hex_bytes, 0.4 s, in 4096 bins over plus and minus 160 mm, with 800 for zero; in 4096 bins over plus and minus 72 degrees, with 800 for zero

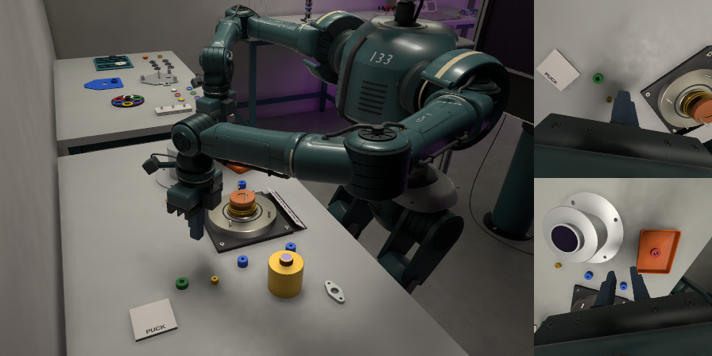R -119 483 1014, 0 100 -1, 54 1 84, 26. L -123 505 641, -5 100 3, 45 0 90, 0. Base. Camera 593, 1 51 86, 100 -2 0

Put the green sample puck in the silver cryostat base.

85D443798800806500C497DA5AA9287E67ACB79A2E800800800
